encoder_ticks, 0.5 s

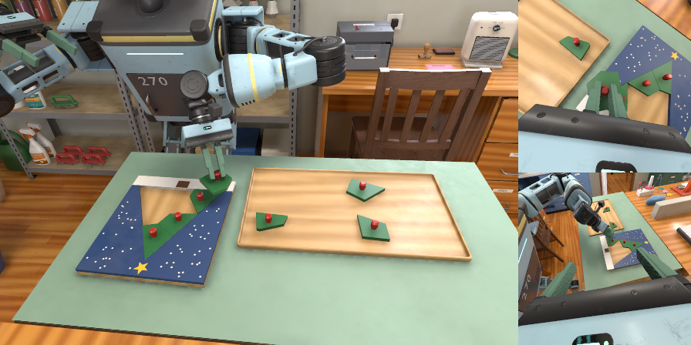R joints 94 40 -18 121 -73 88 -10, 412 -129 343, 15 85 -51, 99 -10 13, 110. L joints 125 48 -101 130 -127 95 108, 500 240 91, 57 27 -78, 43 -90 0, 15. Torso joints 395. Base. Camera 1134 441 593, -78 -13 -61, -13 99 -4
3119,2498,1843,3427,1218,3044,1937,110,3469,2597,902,3532,604,3128,3272,15,395,0,0,2048

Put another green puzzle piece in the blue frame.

3113,2499,1844,3428,1217,3043,1935,110,3451,2421,908,3383,593,3030,3172,0,397,0,0,2048
